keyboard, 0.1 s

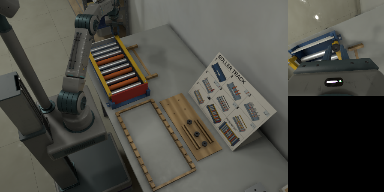R -194 1060 1352, 0 100 0, 99 0 17, 27. Base. Camera 1967, 0 79 61, 100 0 0

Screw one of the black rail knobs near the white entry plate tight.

> e12 x8
